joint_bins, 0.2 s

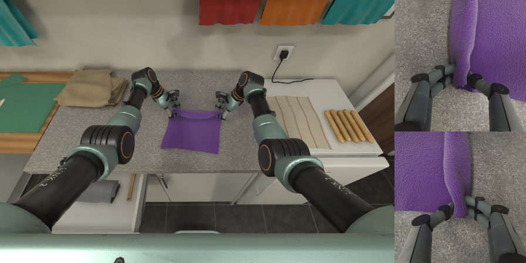R joints 45 -4 45 21 -81 1, 665 -102 177, 13 41 -91, 99 -3 12, 11, tips 0 -13 143, 12 15 145, -12 14 145. L joints 51 -4 34 22 -79 -3, 672 99 179, 8 -41 -91, -99 4 -11, 12, tips 0 14 143, 12 -16 145, -12 -16 145. Torso joints 840. Base. Head 0 56. Camera 127 0 829, 55 0 -83, 0 -100 0

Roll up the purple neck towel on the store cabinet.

128 128 129 128 130 127 21 128 125 130 128 130 129 128 129 129 132 128 120 129 133 126 28 128 129 128 128 128 129 128 126 129 128 128 128 128 128 128
